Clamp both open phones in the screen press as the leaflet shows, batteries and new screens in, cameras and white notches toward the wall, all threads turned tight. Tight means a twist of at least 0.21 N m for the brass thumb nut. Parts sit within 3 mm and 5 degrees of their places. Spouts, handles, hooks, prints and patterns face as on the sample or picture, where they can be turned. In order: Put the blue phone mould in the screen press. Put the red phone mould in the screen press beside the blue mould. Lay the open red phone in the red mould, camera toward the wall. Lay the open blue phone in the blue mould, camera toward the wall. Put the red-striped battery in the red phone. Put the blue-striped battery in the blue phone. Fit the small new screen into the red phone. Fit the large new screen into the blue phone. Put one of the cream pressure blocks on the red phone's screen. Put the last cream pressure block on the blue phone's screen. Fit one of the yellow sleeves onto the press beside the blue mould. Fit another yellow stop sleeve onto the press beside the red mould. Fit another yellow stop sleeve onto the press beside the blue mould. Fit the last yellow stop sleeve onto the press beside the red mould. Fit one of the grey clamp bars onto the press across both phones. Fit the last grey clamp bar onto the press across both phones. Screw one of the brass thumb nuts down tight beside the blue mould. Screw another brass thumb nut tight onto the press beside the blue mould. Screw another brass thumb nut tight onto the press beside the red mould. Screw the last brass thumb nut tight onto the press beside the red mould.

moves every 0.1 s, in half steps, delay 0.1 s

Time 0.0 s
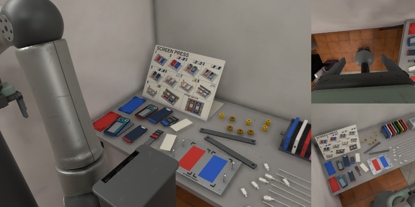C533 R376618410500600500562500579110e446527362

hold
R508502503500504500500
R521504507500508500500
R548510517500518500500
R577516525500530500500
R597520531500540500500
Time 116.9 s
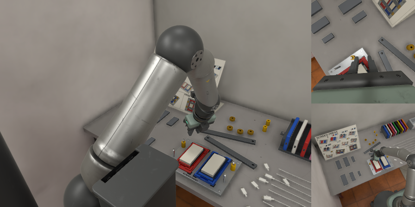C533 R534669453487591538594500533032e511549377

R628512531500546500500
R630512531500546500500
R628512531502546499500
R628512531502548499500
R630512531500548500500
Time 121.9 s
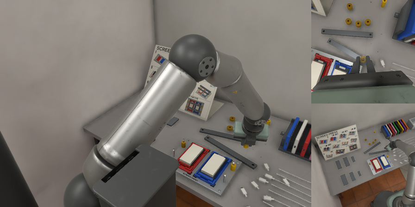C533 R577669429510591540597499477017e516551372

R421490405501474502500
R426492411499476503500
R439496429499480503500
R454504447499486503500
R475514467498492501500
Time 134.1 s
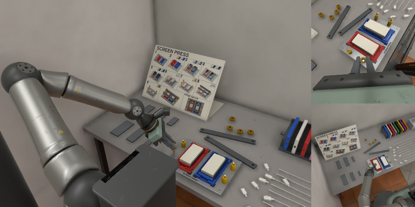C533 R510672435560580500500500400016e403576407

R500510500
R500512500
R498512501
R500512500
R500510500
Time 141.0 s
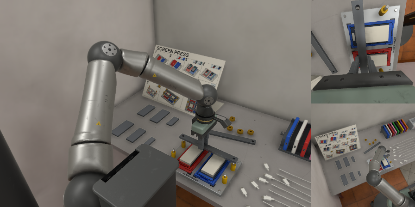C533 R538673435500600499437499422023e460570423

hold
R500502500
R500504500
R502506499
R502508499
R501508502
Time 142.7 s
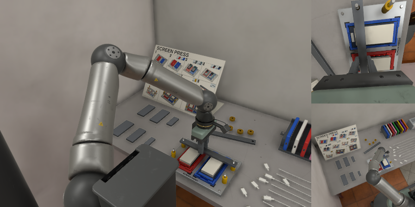C533 R538679435500600499437500422023e462573425

hold
hold
R500494500
R503478501500498500500
R512472512500496500500
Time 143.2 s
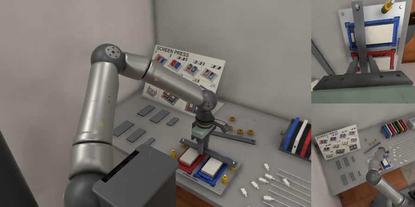C533 R538677435500600499437499422032e462573424

R528478531500494500500e512512506
R546492553500488500508
R565506575500484500500
R578516589500482500500
R579520591502480499500
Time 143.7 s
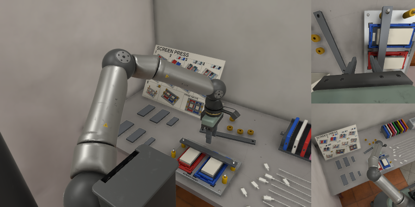C533 R551675449500600499446499416040e469578426

R570520582502480499500e576570510
R558522565502486499500
R539528544502490499500
R519528522
R504524509
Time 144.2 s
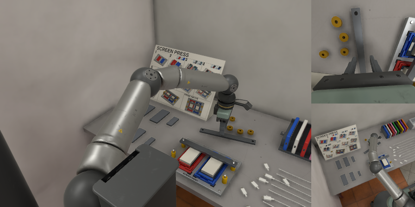C533 R566681466500600499458499409040e488595428

hold
R500502500
hold
hold
R501510502
R502522504
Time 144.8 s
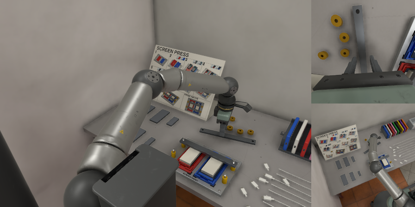C533 R566683467500600500458500409040e489597428

R501524502500498500500
R500520500
R500512500
hold
hold
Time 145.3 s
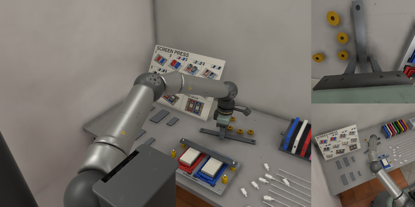C533 R566688467500600500459500409040e490600429

R500500500500500500476
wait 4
R500500500500500500492
hold
hold
R499484498
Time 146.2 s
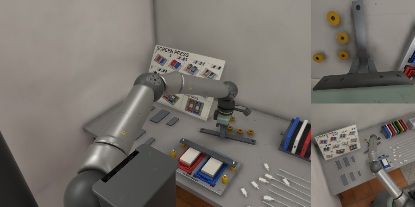C533 R566688467500600500459500409023e490600429

R496468495
R486448485500504500500
R473438466500506500500e457444498
R452446441500508500500e435434498
R433464421498512501500
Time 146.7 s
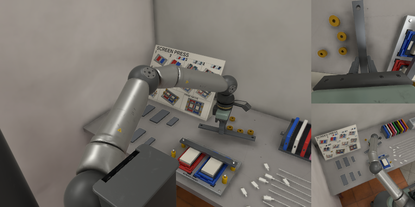C533 R563678463500600500456501410023e484591428

R424472412498514501500
R423474408498512501500
R424476406497512499500e427434473
R424476408499514498500e430440469
R430476414500514500500e439446465
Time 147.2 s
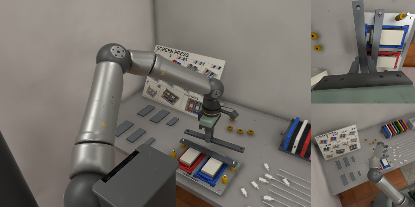C533 R543670440500600500446500416023e464571423

R437482424498512501500
R452502441498508501500
R468522462498506501500
R484528481
R495524494
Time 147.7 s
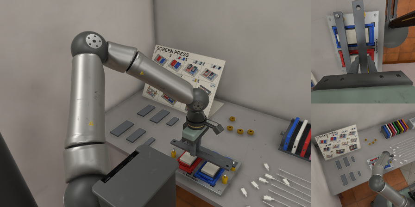C533 R528669422500600500438500421023e452561416

R501514497
hold
R500500500
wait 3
R500500500
R501502502
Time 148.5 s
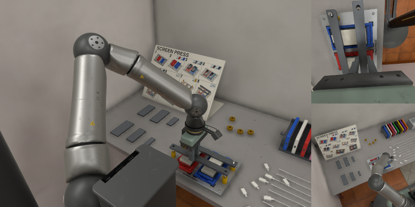C533 R527673421500600500438500422023e453562417

R501506502
R500508500
R500508500
R500508500
R500510500
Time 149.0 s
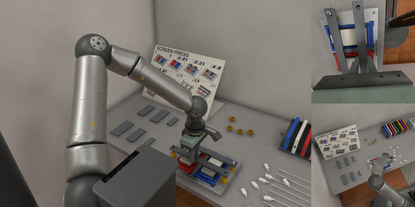C533 R527675421500600500438500422023e454563418

R500510500
R500510500
R500510500
R500510500
R500506500
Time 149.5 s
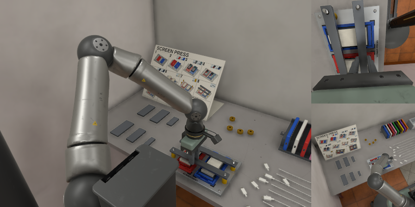C533 R527678421500600500438500422023e455564419

hold
hold
R500500500500500500510
R500500500500500500509
hold
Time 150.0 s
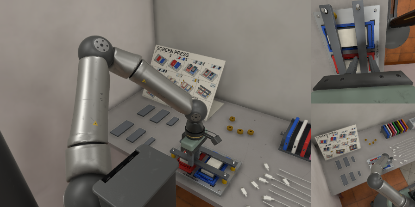C533 R527678421500600500438500422032e455565419

hold
R500492500
R500478500
R505466506500492500500
R516462519500476500500e498488492
R532470538500456500500
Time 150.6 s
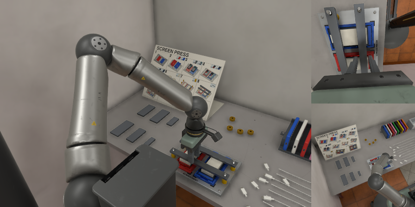C533 R528674421500600500440500420032e454562418

R547490555500436500500
R559506567500420500510
R563512572500414500500
R564512573500412500500e563532516
R564512573502410499500e565538515
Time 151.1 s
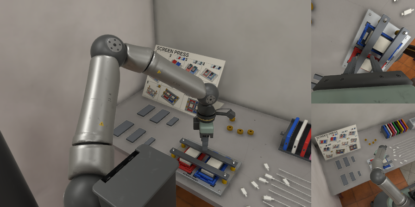C533 R541672437500600500499500400042e466565419

R562512574502412499500
R564512573500412500500
R564512573500410500500
R565512575502410499500
R564512573502414499500
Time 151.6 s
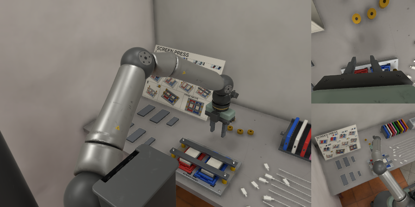C533 R561675459500600500581500441042e490580422

R562512570500416500500
R555512563500424500500
R542514551502440499500
R528520535502460499500
R515524517502480499500
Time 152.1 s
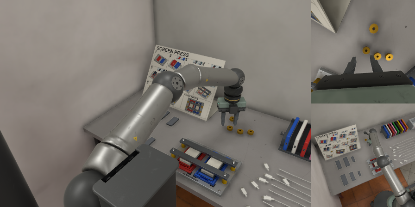C533 R574678475500600499600500503042e506597420

R505520506503492501500
hold
R501502502
hold
hold
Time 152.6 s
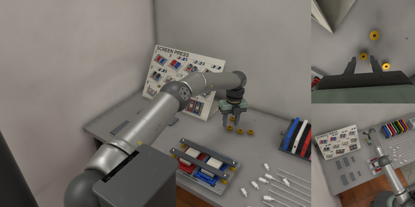C533 R576682477500600500599500513042e510604419

hold
R500512500
R503522501499502498500
R503526501
R500522500
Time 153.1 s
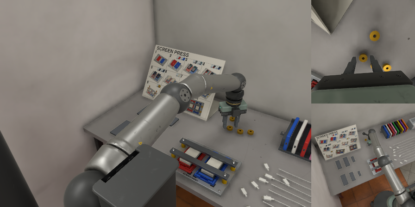C533 R577685478500600500599500512042e510605419

R500512500
R500504500
hold
R500500500500500500478
hold
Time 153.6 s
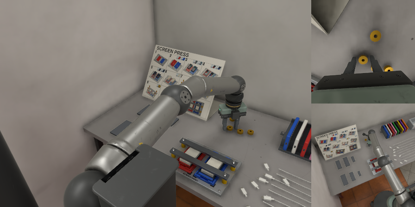C533 R577688477500600500599500512037e511607419

hold
hold
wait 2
R500484500500498500500
R498466496500496500500
R496450482500486500500e479450503
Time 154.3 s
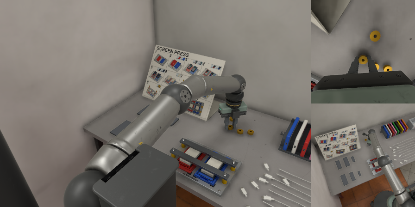C533 R577685477500600500599500513025e510606419

R492446460498472501500
R486456429500452500500
R482474402500434500500
R475484388498422501500
R474488382498416501500
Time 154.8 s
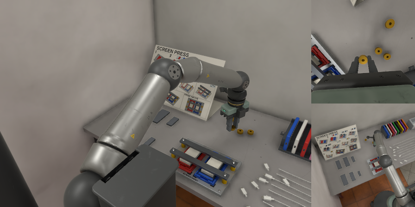C533 R573675459500600501585499553025e503583417

R472486378500414500500
R475486379500416500500e494416436
R477488387498420501500e498430436
R477490398498428501500
R482490416498440501500
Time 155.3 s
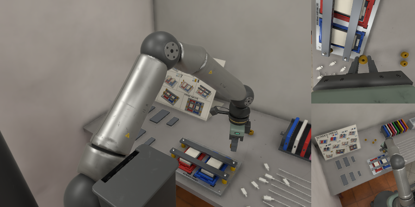C533 R566671427500600501522499598025e501558400

R486494438498456501500e512466446
R492506466500474500500e517482461
R498512483500488500500e515496481
R500510496e510502493
hold
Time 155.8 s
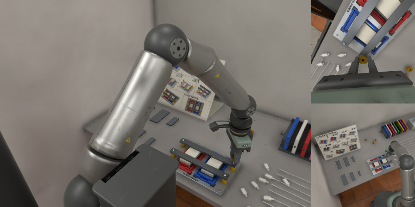C533 R564672415500600500492500600025e504551388

hold
R500500500
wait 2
R499502498
R501506497
R502506499e511500490
R501506502e512500488
R500506500e509502491
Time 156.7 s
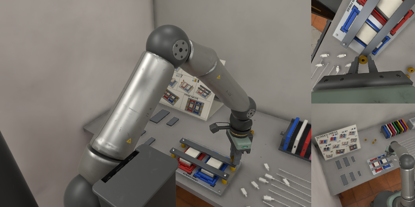C533 R564673415500600500492500600025e505551387

R498508501e508502494
hold
hold
hold
R500502500500546500500
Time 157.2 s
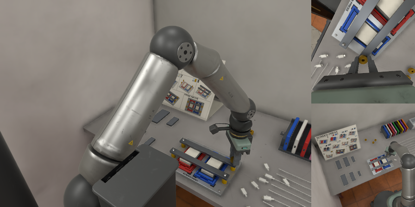C533 R564674415500600500493500600025e507551385

R502502499500594500500
R500502500500610500500
R500502500500612500500
R500502500500612500500
R502502499500612500500
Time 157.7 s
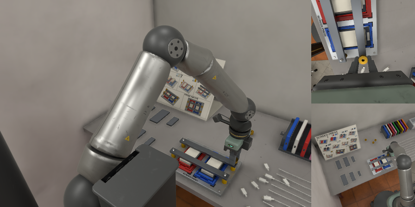C533 R564674415500600500572500569025e503552392

R502502499500612500500e473518542
R502502499500612500500
R502502499500612500500
R502502499498612501500
R503502501498612501500
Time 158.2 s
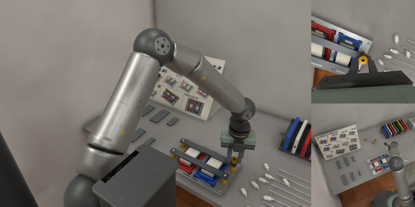C533 R563674415500600501596500470025e496556401

R503502501500612500500
R503500501499612498500
R503500501500612500500e474530539
R502500499500612500500
R502500499499612498500
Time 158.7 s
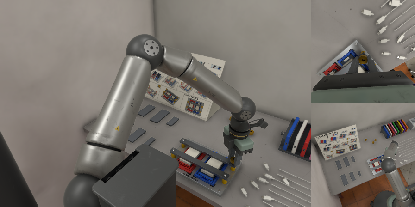C533 R563674415499600500520500402025e490563411

R502500499499612498500
R502500499500612500500
R502500499500612500500
R502500499500612500500e482538531
R502500499500610500500
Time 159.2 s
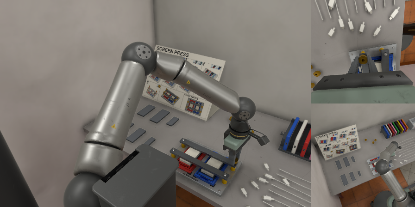C533 R563674415500600501424500435025e485571418

R502500499498610501500
R502500499500612500500
R502500499499612498500e485534520
R502500499498610501500
R502500499500602500500
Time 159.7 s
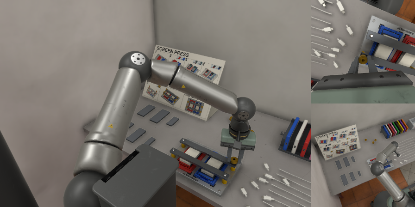C533 R563674415500600501407500536025e481580425

R502500499499564498500
R502500499500522500500
R502500499500504500500
hold
hold
R502500499499450498510e501494497
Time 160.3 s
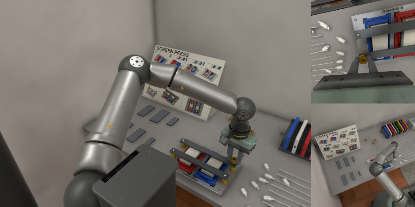C533 R564674415500600501427499569025e480583426

R502500499499400498508
R502500499500384500500
R500500500500382500500e511470481
R498500501500382500500
R498500501500384500500
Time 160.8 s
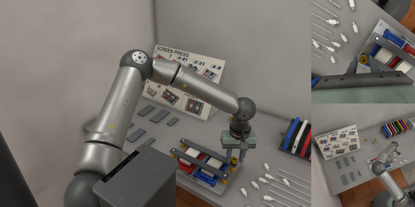C533 R564674415500600500400500494033e482577423

R500498500500384500500
R500500500500384500500e514472478
R500500500500384500500
R500500500500384500500
R500500500500384500500
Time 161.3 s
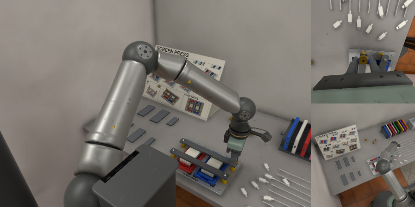C533 R564674415500600500462500407033e487569416

R500500500500384500500
R500500500499384498500e517474472
R500500500499384498500
R500500500500384500500
R501498497500386500500
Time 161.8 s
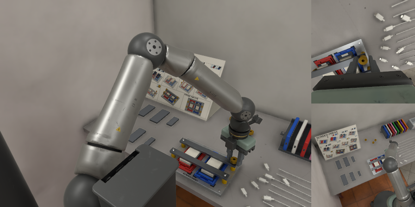C533 R564675415500600500567500426033e492561408

R500498500500384500500
R498500501498384501500e521484470
R500500500500384500500
R500500500500384500500
R500500500500386500500
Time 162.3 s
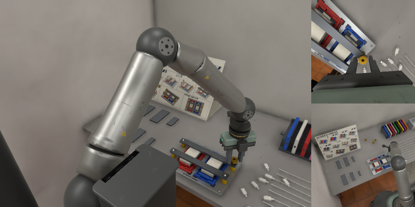C533 R564674415500600500596500528033e499555397

R501500502500384500500e521490470
R500500500500384500500
R500500500500400500487
R499500498500484500500
R500500500500572500500
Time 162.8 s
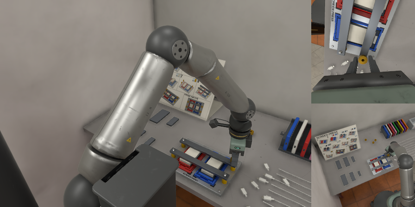C533 R564674415500600500522500597027e505552389

R500500500500610500500
R500500500500616500493
R500500500500618500504e473514540
R500500500500616500500
R501500502500616500500
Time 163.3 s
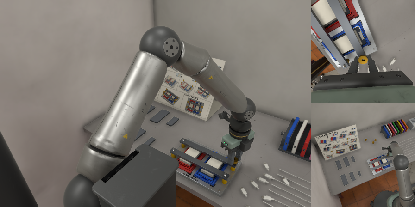C533 R564674415500600500591500541027e500554396

R501500502500616500500
R501500502500616500500
R503500501500616500500e474526539
R503500501500616500500
R503500501499616498500
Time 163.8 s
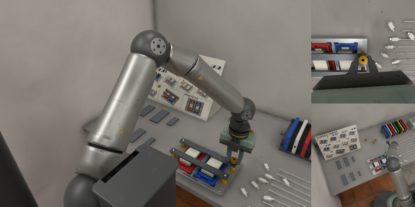C533 R563674415500600500577500436027e493560406

R503500501499616498500
R503500501500618500500
R504500500500616500500e479534535
R504500500499616498500
R504500498499616498500
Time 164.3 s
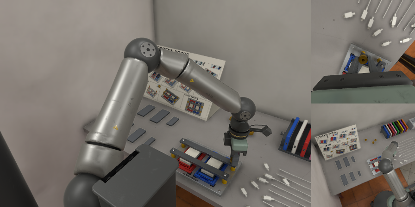C533 R563675415499600500476500403027e487568416

R504500498499616498500
R504500498500616500500e484536526
R504500498500616500500
R504500498499618498500
R501500497497618499500
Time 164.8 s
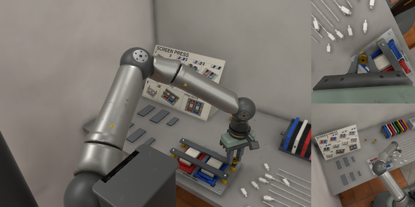C533 R563675415499600501402500478027e483577423

R501500497498616501500e488536521
R501500497500608500500
R501500497500566500500
R501500497500522500500
hold
